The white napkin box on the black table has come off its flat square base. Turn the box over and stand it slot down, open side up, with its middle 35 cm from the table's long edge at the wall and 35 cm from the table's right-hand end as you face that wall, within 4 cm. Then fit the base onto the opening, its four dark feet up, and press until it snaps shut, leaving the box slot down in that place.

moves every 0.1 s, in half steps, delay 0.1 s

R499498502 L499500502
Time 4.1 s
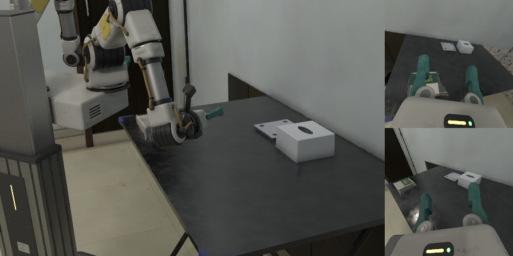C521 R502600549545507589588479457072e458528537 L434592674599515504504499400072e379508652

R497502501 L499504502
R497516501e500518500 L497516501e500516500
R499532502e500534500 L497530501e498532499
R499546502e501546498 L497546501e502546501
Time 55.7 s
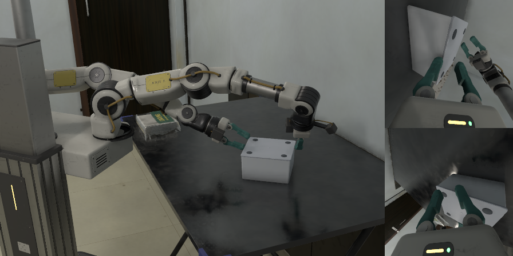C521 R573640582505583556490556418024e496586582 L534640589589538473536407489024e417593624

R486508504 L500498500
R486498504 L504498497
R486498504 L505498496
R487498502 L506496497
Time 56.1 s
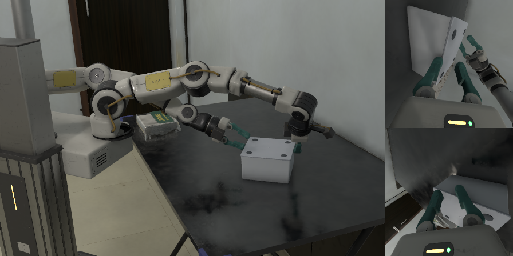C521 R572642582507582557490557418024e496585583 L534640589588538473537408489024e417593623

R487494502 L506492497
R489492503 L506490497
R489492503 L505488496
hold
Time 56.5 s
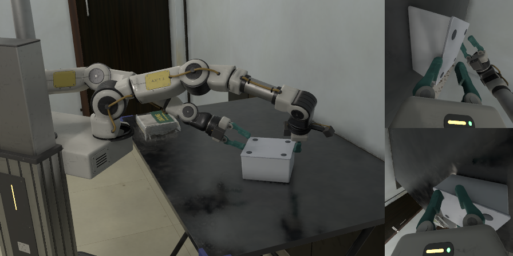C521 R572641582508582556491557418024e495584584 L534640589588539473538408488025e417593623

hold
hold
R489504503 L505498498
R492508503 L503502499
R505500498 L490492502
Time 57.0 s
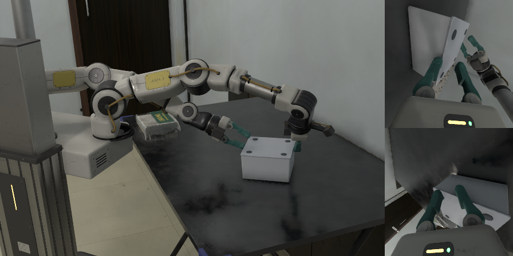C521 R572641582508582556491557418024e495584584 L534639589588539473538408488025e417592623

R517482493501500503526 L478476504497500496525
R511450492 L470450505499500497500
R496426491 L468426506
R477412483 L449424511e471412530
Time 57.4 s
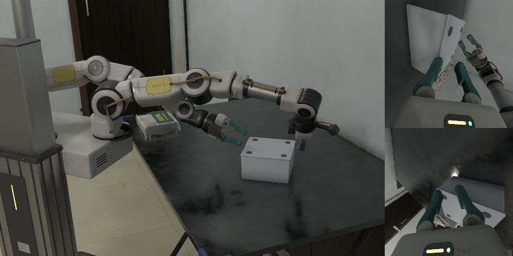C521 R574638581506582557490557418024e496590578 L531635590589538473536407489024e415585626

R464416474 L429440519
R463432476 L427458518
R470450480 L441470514
R482472486 L467484507
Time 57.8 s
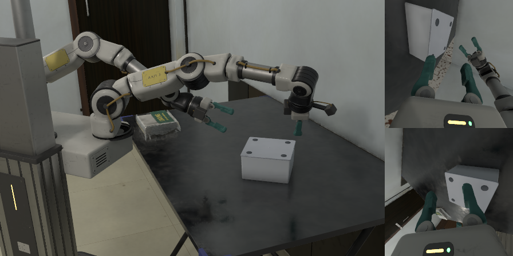C521 R569621577507582557490557419050e493578580 L519623593589537473535407489050e408567634

hold
L497498501
hold
hold
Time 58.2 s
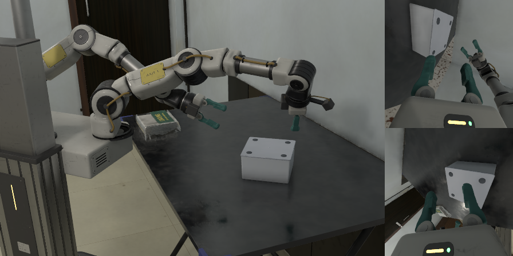C521 R568618575506582557490557419050e492575580 L515621594589537473536407489050e405563635

hold
hold
L495496502
L493496501
hold
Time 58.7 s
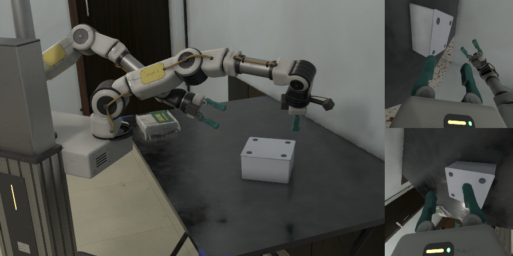C521 R568618575506582557490557419050e492575580 L514621594589537473536407489050e405563635

hold
hold
hold
hold
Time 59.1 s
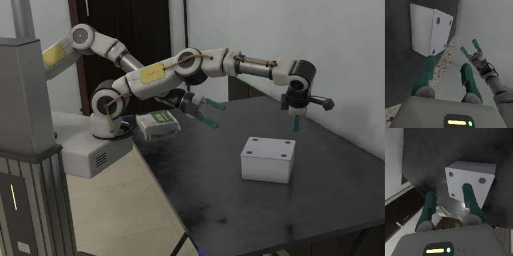C521 R568618575506582557490557419050e492575580 L514621594589538473536407489050e405563636

hold
hold
hold
hold
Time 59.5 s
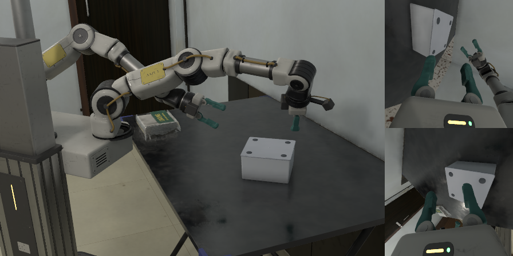C521 R568618575506582557490557419050e492575580 L514621594589538473536407489050e405563636

done
